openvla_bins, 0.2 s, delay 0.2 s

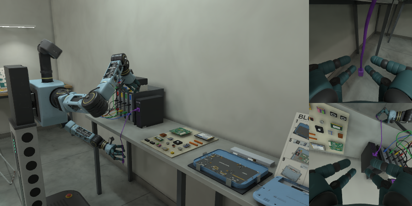R -122 -67 1400, 28 71 64, -85 -12 51, 36, tips 19 -26 111, 19 26 111, -19 18 131, -19 -19 131. L -214 359 1639, 88 41 -25, -37 25 -90, 37, tips 19 27 111, 19 -26 111, -19 -18 131, -19 18 131. Base. Camera 1324, -1 -97 -24

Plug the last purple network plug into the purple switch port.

128 128 128 128 128 128 83 128 128 128 128 128 128 128 128 128 128 128 128 128 128 128 128 128 129 85 128 128 128 128 128 128 128 128 128 128 128 128 128 128 128
